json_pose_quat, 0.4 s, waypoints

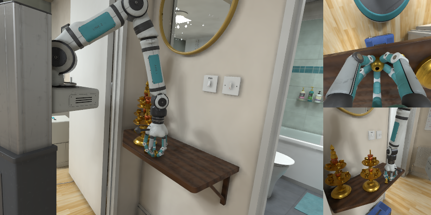R 365 -279 22, 0 0 -100, 100 7 0, 27, tips 0 -21 146, 21 -5 146, 13 18 145, -13 17 146, -21 -5 146. Base. Camera -397 -694 384, 87 46 -16, 48 -87 9
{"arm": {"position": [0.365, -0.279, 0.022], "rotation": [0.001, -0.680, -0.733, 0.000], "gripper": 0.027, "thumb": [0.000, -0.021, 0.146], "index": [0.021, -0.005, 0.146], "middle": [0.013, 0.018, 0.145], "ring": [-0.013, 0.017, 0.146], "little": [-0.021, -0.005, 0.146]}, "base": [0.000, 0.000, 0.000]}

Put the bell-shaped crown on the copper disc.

{"arm": {"position": [0.377, -0.266, 0.107], "rotation": [-0.001, -0.629, -0.777, -0.002], "gripper": 0.012, "thumb": [0.000, 0.006, 0.129], "index": [-0.015, 0.004, 0.119], "middle": [-0.009, -0.010, 0.120], "ring": [0.009, -0.012, 0.119], "little": [0.016, 0.002, 0.120]}}
